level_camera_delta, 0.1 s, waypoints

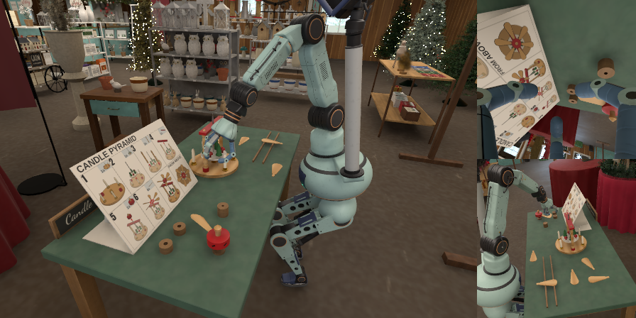R -89 447 846, -45 85 -26, 55 3 -83, 54, tips 0 -35 136, 31 17 137, -30 18 136. Base. Camera 624, 1 47 88, 100 -2 0

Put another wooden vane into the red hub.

R507455595502505501501t500500500i501501501m500500500 B500500500
